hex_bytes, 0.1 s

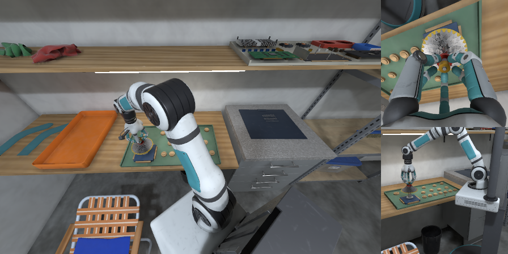R -315 604 501, 0 100 0, -34 0 94, 34, tips 0 -25 147, 24 -8 147, 15 20 146, -14 20 147, -24 -8 146. Base. Camera 781, 0 71 71, 100 0 0

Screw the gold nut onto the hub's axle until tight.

8008008008007FF58FC8E800800800800800800800800800800800800800800800800800800
